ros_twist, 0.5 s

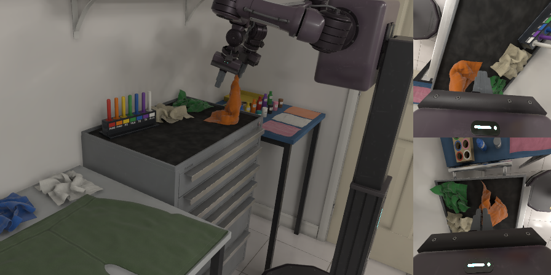R 543 -149 1157, 31 0 -95, -95 -3 -31, 3. L 534 41 1151, 30 1 -95, 88 39 28, 0. Base. Camera -232 1336 1545, 49 -78 -39, -83 -55 7

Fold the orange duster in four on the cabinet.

right_twist: {linear: {x: -0.001, y: 0.000, z: 0.000}, angular: {x: 0.00, y: 0.00, z: 0.00}}
right_gripper: {position: 0.002}
left_twist: {linear: {x: -0.001, y: 0.000, z: 0.000}, angular: {x: 0.00, y: 0.00, z: 0.00}}
left_gripper: {position: 0.004}
cmd_vel: {linear: {x: 0.000, y: 0.000}, angular: {z: 0.000}}
